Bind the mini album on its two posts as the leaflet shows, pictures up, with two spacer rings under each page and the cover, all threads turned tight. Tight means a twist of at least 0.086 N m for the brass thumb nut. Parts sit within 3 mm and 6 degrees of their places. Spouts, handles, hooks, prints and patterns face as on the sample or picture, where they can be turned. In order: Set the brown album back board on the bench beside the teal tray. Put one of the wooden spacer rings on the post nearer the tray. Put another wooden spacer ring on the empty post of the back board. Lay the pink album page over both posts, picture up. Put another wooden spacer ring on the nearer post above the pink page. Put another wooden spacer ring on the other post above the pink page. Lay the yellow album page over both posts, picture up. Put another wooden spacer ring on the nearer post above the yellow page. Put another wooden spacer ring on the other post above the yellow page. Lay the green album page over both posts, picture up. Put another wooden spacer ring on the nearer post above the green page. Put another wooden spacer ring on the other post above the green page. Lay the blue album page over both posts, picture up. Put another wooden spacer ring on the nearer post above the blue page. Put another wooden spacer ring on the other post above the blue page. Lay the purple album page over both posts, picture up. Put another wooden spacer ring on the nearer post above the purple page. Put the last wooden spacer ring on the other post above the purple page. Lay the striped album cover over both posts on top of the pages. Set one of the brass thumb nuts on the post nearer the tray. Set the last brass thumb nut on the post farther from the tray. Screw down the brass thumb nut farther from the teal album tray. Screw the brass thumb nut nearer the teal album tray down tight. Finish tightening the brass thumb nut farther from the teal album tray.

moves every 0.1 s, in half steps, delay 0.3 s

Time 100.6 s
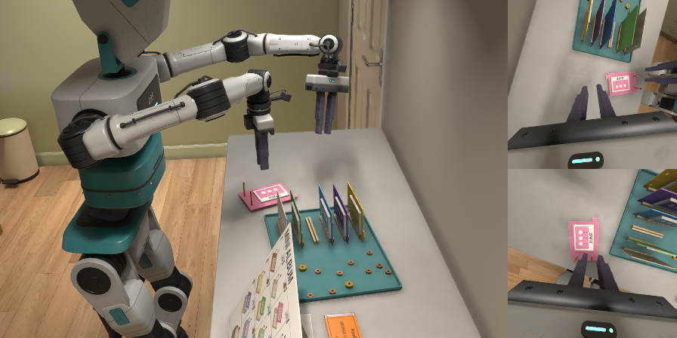C529 R495702613501600501522500402024e467621545 L542692639488594469412475460022e479632681

R518446422498536502500
R518454422498536502500 L500500500
R517466420500538502500
R517474420500538500500
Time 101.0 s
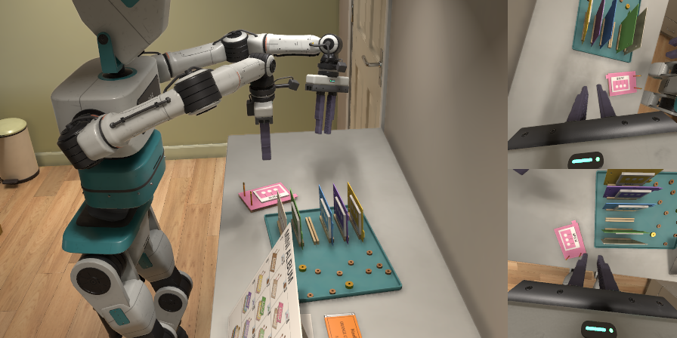C529 R499686596501600501496501400024e463611531 L542692639488594469412475460022e479632681

R517484420498536500500e479486452
R518492422498536500500e479490456
R520502421500538500500e481498456
R519508419500538500500
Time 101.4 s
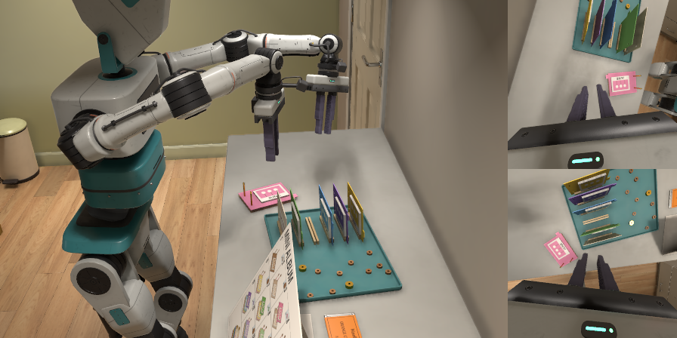C529 R502679578501600501468501405024e459607518 L542692639488594469412475460022e478632681

R519516419498536500500
R520526421498536500500
R520534421500536500500
R522542421500536500500
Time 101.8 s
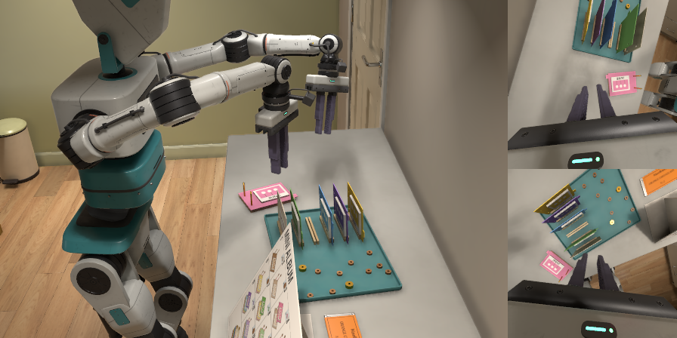C529 R507679561501600501442501418024e454607508 L542692639488594469412475460022e478632681

R520550421500538500500
R520560421498538500500e493522473
R520566423498536500500e495526476
R520574427500534500500e498532478
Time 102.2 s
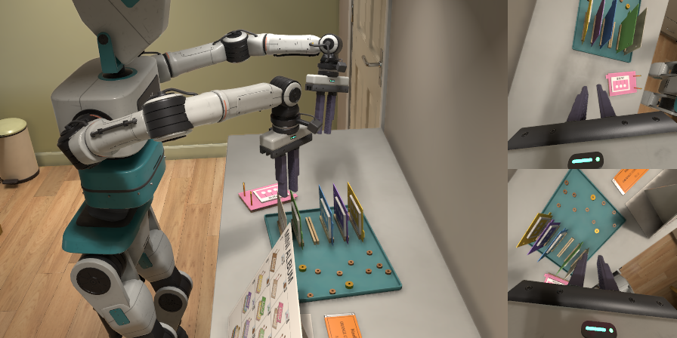C529 R511688543500600501422500438024e452611499 L542692639488594469412475460022e478632681

R520580429500532500500
R519582434500530500500
R518586440500528498500
R516586446498526498500
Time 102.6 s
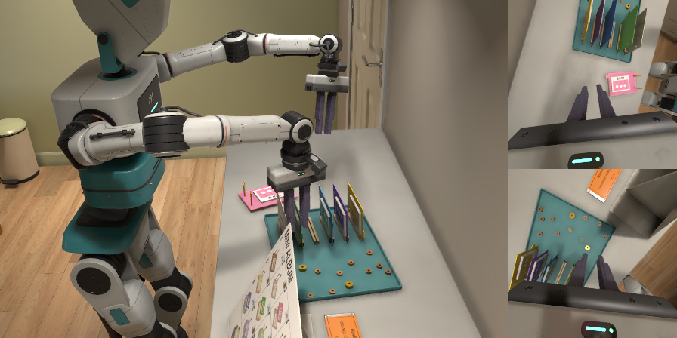C529 R515703527500600500408500461024e451617493 L542692639488594469412475460022e478632681

R513580454498522498500e507558491
R508568467500516500500e506548495
R506550479500510500500e504528502
R505532491500504498500e506518503
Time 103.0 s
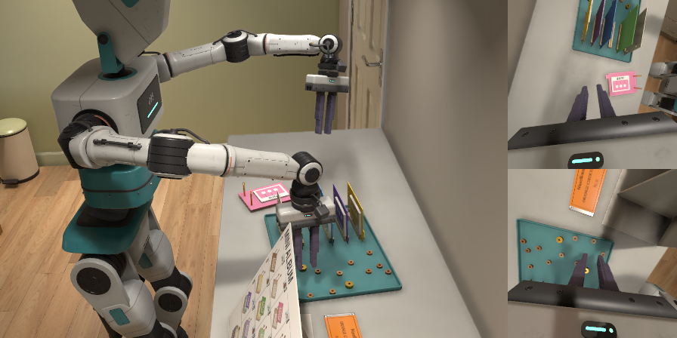C529 R519722514500600500402500481024e452628491 L542692639488594469412475460022e478632681

R502516496e500510498
hold
hold
hold
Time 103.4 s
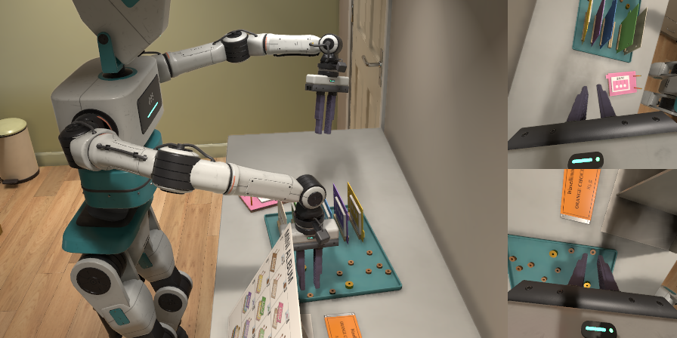C529 R520732510500600500401500488024e454636491 L542692639488594469412475460022e478632681

hold
R500504500
R500510500
R500512500
R500512500
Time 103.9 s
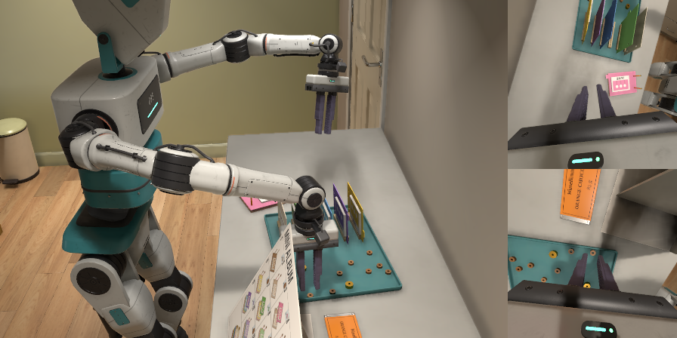C529 R520732510500600500401500488024e453636490 L542692639488594469412475460022e478632681

R500512500
R500510500
R500510500
R500512500
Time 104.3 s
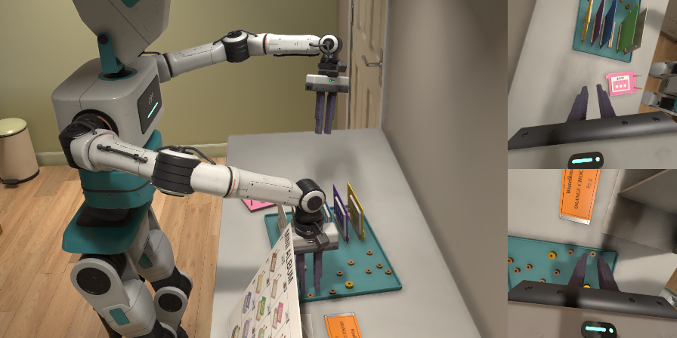C529 R520734510500600500401500488024e454637490 L542692639488594469412475460022e478632681

hold
hold
R500500500500500500476
hold
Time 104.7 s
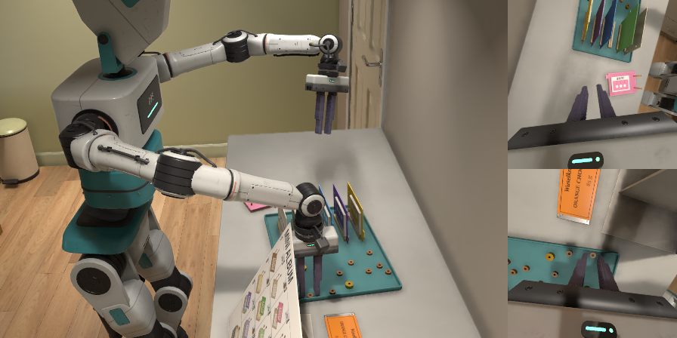C529 R520737510500600500401500488024e454639491 L542692639488594469412475460022e478632681

hold
hold
hold
hold
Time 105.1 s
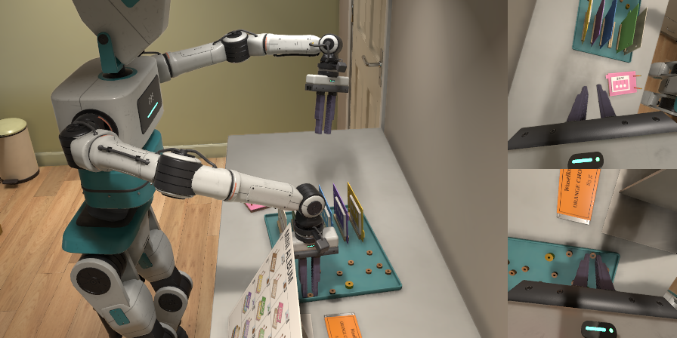C529 R520737510500600500401500488014e454639491 L542692639488594469412475460022e478632681

R496488504
R489474513
R475466531
R461462550
R453464569
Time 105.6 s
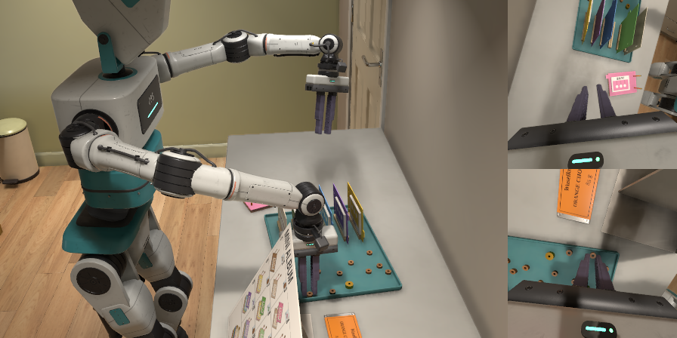C529 R520735510500600500401500488013e454638491 L542692639488594469412475460022e478632681

R448468580
R449470586
R451472588e508468519
R454476592500498502500e515470529
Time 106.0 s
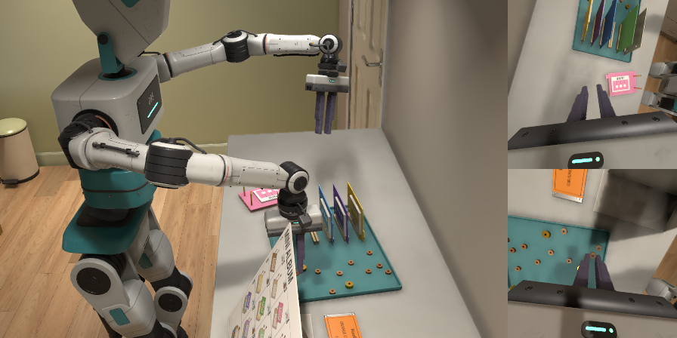C529 R511727523501600500401501488013e451631488 L542692639488594469412475460022e479632681

R456480593e520476534
R460482595e522480540
R462482595e525482548
R466484596e526484552
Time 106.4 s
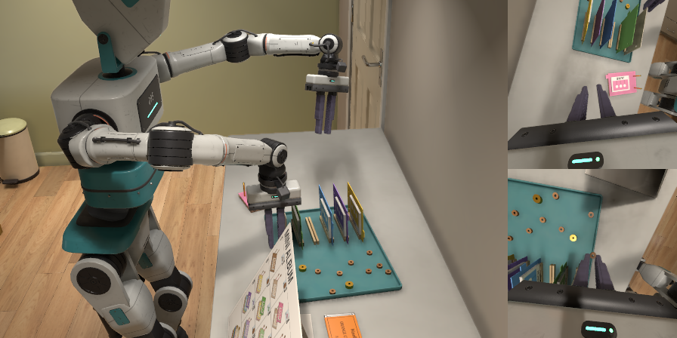C529 R500722542500600499401500487013e452624492 L542692639488594469412475460022e479632681

R468486598e529488561
R471488602e527488565
R475488601502498500500e526492572
R479490601e524496576
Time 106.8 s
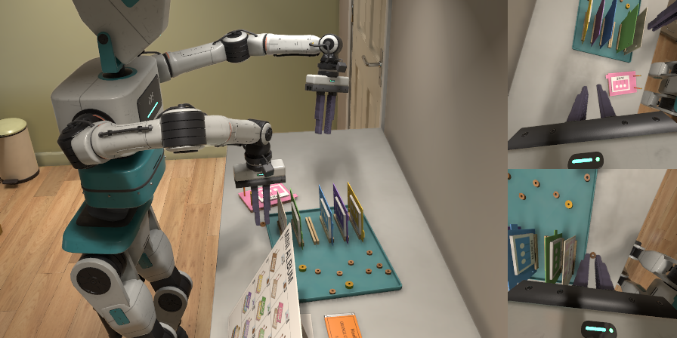C529 R492718563500600499401500487013e458620502 L542692639488594469412475460022e479632681

R483494600
R485500602
R489504602
R493508587
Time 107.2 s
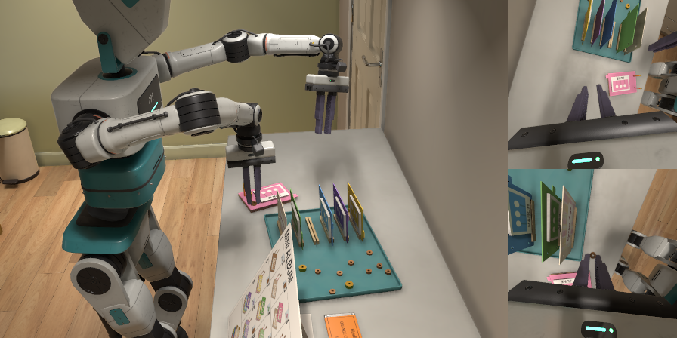C529 R487716586500600499401500486013e464618519 L542692639488594469412475460022e478632681

R498512571500498500500
R501518546
R501518524
R501512508
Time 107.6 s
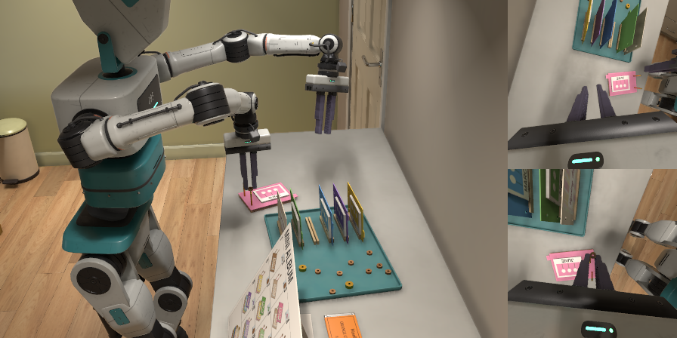C529 R485717606500600499401500486013e467621537 L542692639488594469412475460022e479632681

hold
hold
hold
R500500502
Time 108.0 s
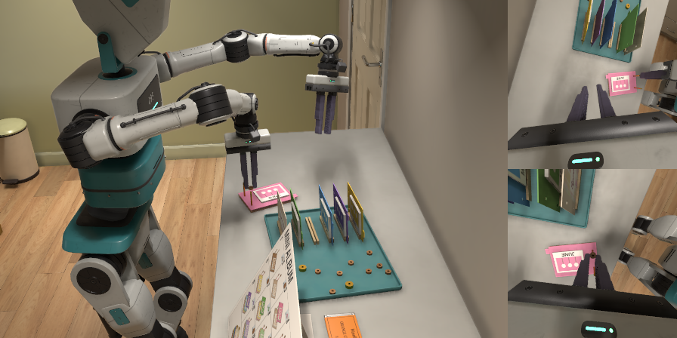C529 R485720611500600499401500485013e468624544 L542692639488594469412475460022e478632681

R499504506
R499506506
R499508506
R498510504
R498510502
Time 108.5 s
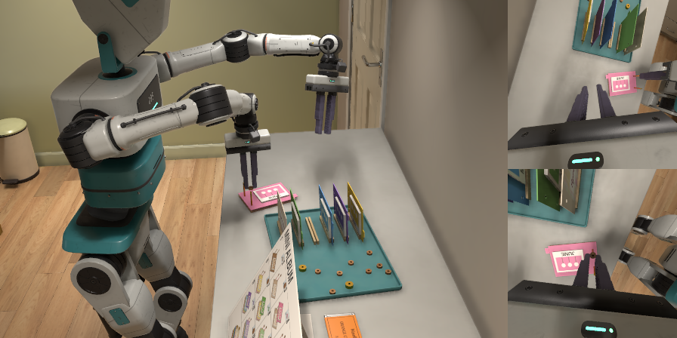C529 R484720612500600499401500485013e468624545 L542692639488594469412475460022e478632681

R500510500
R500510500
R500510500
R500510500
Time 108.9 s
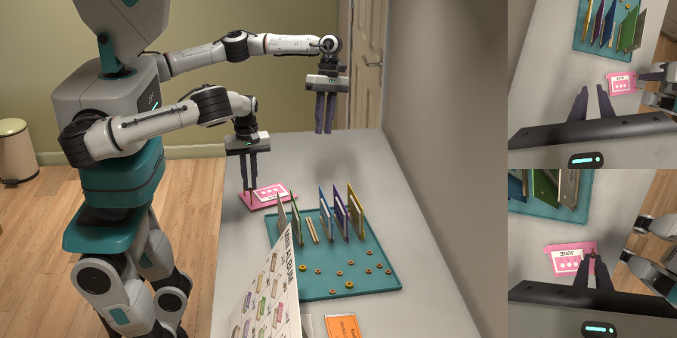C529 R484722613500600499401500485013e468626546 L542692639488594469412475460022e478632681

R500508500
hold
hold
R500500500
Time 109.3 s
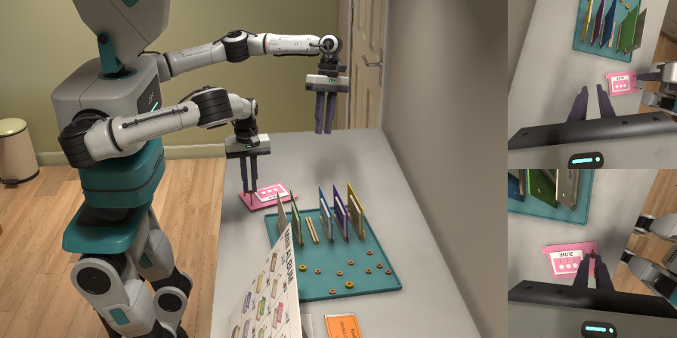C529 R484725613500600499401500485013e468627546 L542692639488594469412475460022e478632681

hold
R500504500
R500510500
R500520500
R500530500
R500534500e501514510
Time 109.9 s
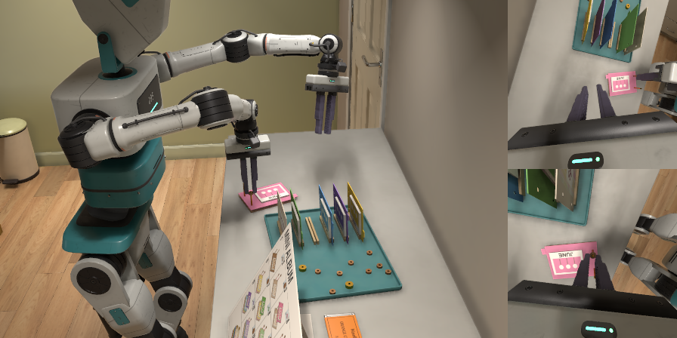C529 R484725613500600499401500485013e469627546 L542692639488594469412475460022e478632681

R500532500
R500526500
R502518500
R502510500502500500510
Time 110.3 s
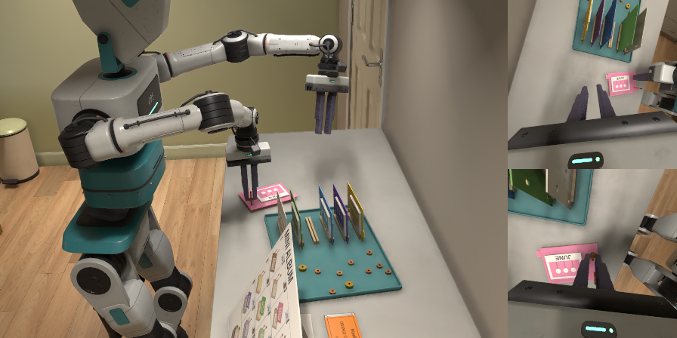C529 R484732613500600499401500485013e469630547 L542692639488594469412475460022e478632681

R500504500
hold
hold
hold
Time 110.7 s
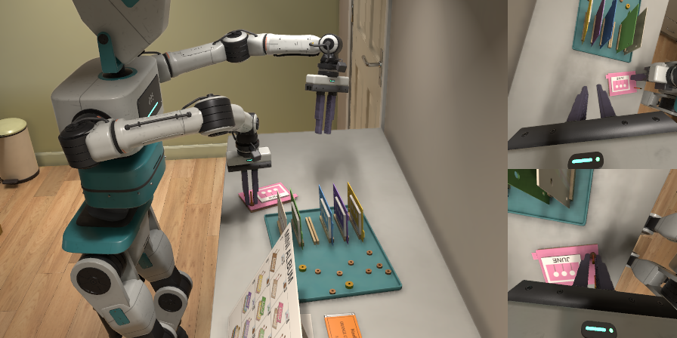C529 R484735613500600500401500485013e469633548 L542692639488594469412475460022e478632681

hold
R500492500
R500478500
R500460500
R500444500
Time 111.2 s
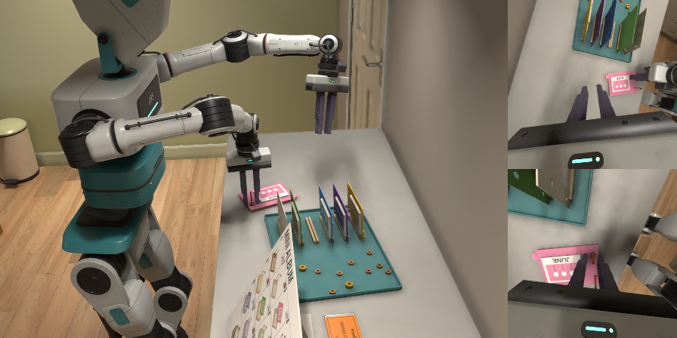C529 R484735613500600500401500485023e469633548 L542692639488594469412475460022e478632681

R500442498
R497450494500502500500
R491462477500506498500
R485472453502512498500
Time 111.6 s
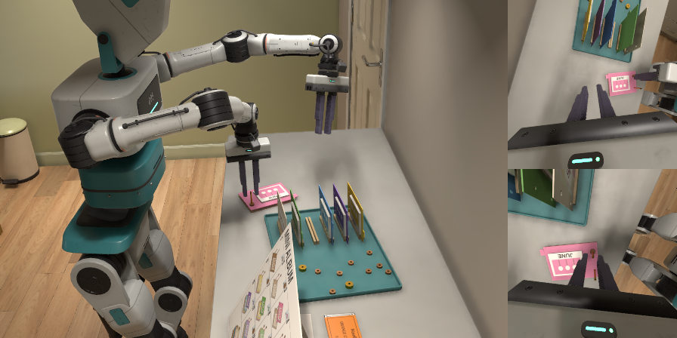C529 R484726613500600500401500485023e469628546 L542692639488594469412475460022e478632681

R482480430504518498500
R482486411504522496500e481458416
R487490403504526496500
R495494400506530495500
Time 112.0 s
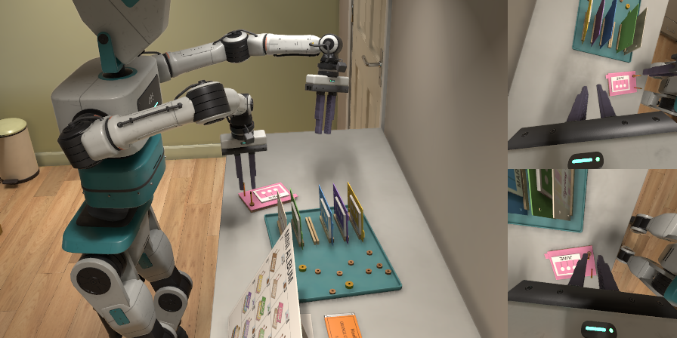C529 R482718605502600501400502492023e467621539 L542692639488594469412475460022e478632681

R505500401508532495500
R513504400508532497500
R523504401506532497500e458498414
R534506404506532495500e457504422
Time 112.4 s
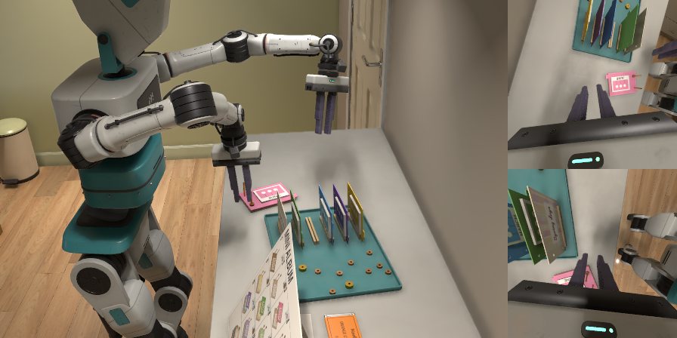C529 R480716584507600505401506513023e462613519 L542692639488594469412475460022e478632681

R545508411508532495500e459528420
R551512414510532497500e459542422
R559516417510532497500e465542439
R568516424510532495500e473548453
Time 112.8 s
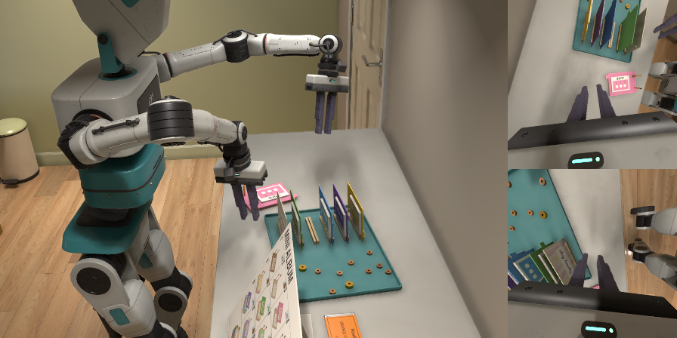C529 R486717563512599509408508537023e453613498 L542692639488594469412475460022e478632681

R575518431508530495500e485546469
R582520439510530497500e496536486
R585520447510528497500
R588522454510526497500
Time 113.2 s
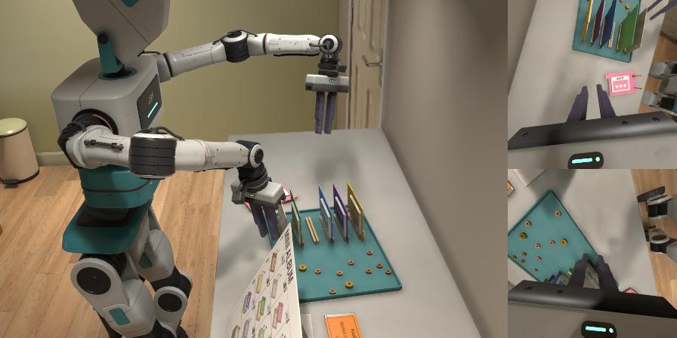C529 R500720545517598513420506559023e445623484 L542692639488594469412475460022e478632681

R583526465508522497500
R572528474506518497500
R553526484504512498500
R531522493502506498500
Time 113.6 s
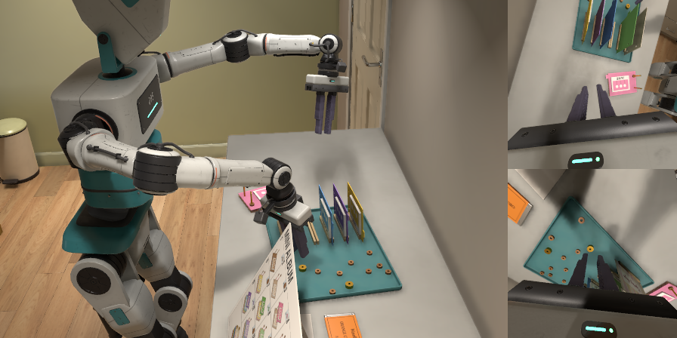C529 R519725534521596517434501575023e446631483 L542692639488594469412475460022e478632681

R514516496
R504508500500502498500
hold
hold
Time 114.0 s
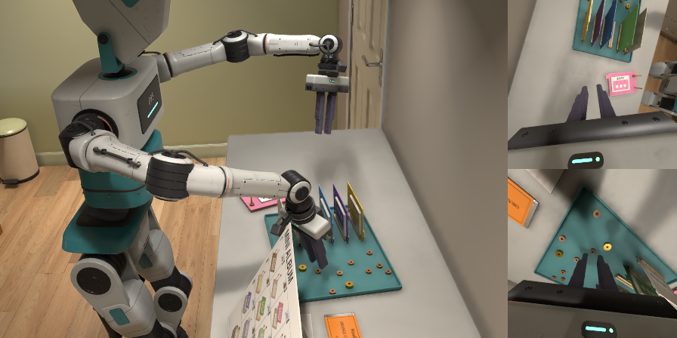C529 R528731530523596518440500580023e451637487 L542692639488594469412475460022e478632681

R500510502
R500520502
R500524500
R500522500
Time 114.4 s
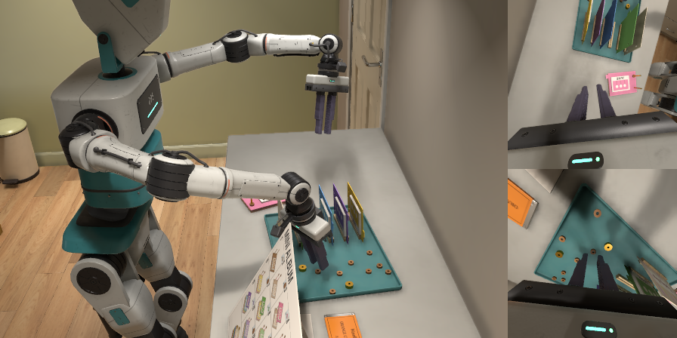C529 R529731531524595517440500580023e451638487 L542692639488594469412475460022e478632681

hold
hold
R500500500
R500500500500500500476
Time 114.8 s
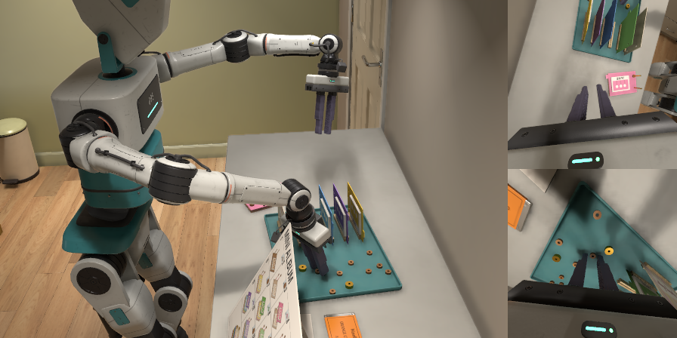C529 R529736531524596517440500580023e452640488 L542692639488594469412475460022e478632681

hold
hold
hold
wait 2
R500492500 L503500492
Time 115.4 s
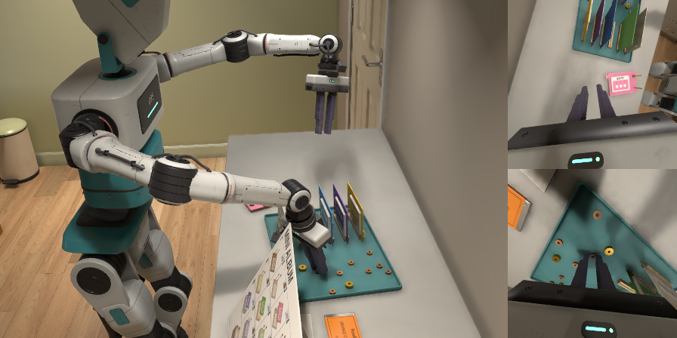C529 R529736531524596517440500580013e452640488 L542692639488594469412475460022e478632681

R500478500 L508502477498502498500
R492468503 L513504454493504493500
R479466506500498500500e487472487 L520506429485508490500
R455466515500496502500e478466480 L525508413478512484500
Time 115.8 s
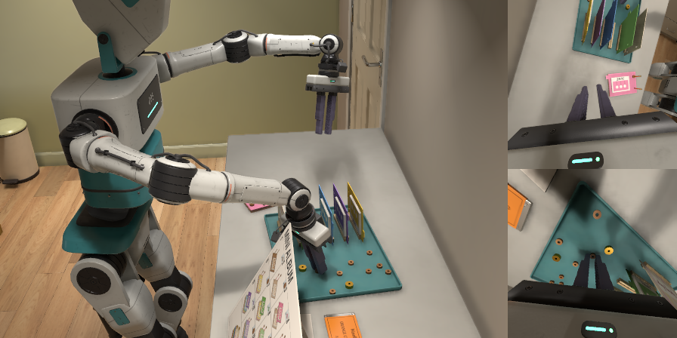C529 R529735531524596517440500580013e452640488 L543692638488594469412475460022e479632681

R432466525500494502500 L528512408476514481500
R418468537500490502500 L528512410474514479500
R413472548500488502500 L526512411473514477500
R412476556500488502500 L525516415473512475500
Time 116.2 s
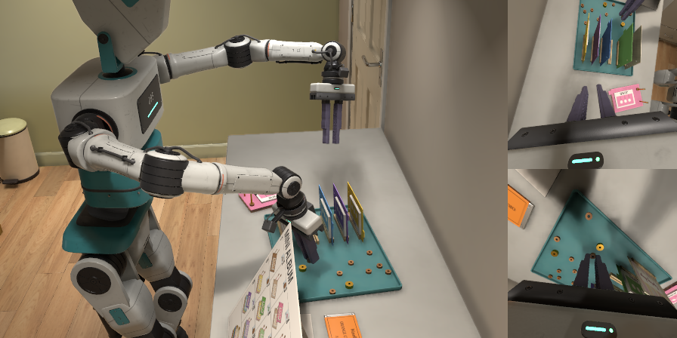C529 R522727533524596518439500579013e448634485 L547693622494591458407479469022e480635675

R414478562500488502500e485474494 L523520417475512475500
R421480569500488502500e501474508 L522524425477510476500
R426480576500486502500 L517528438480508478500
R432482582500486502500 L513530456484506484500
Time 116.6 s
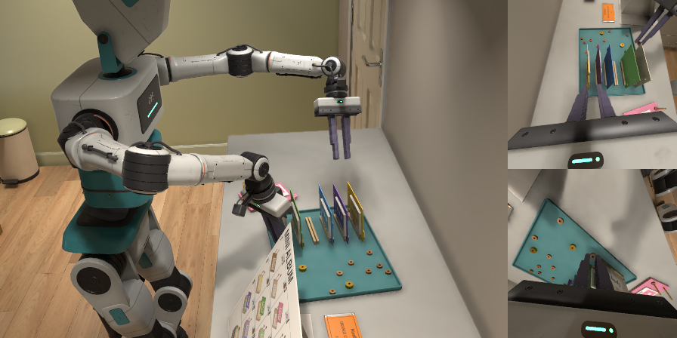C529 R503721544522596520432501573013e442628480 L553697602504581441402491482022e481641672

R439484587500486502500 L507528475491502491500
R448486592500486500500 L503520488497500494500
R454488596502486500500e547480563 L502510498
R463490601502486502500 L500502502500500500500
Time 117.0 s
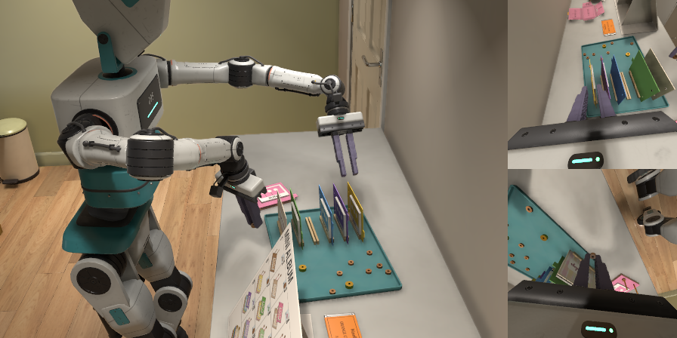C529 R487717561519596521425501566013e444623483 L556703590510571431401503489022e482650669

R471492604502486502500
R479496605502488500500
R489496606502488500500e542498594 L500500500
R497500605502488500500
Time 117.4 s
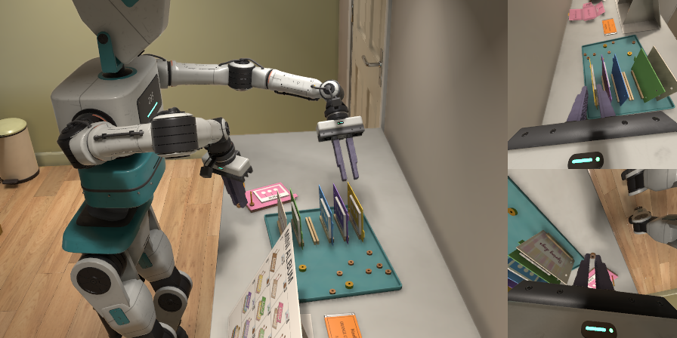C529 R477714583517596523419500558013e454619497 L556705589511571430401505489022e481651669

R504504606502488500500
R511508597502488498500
R515512581502492498500
R514516559502494500500
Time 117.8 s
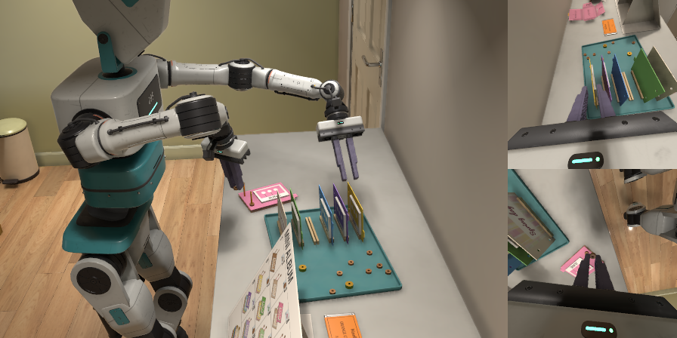C529 R475714606514596525414500550013e464620517 L556705589511571430401505488022e481651669

R510520535
R506516515
hold
hold
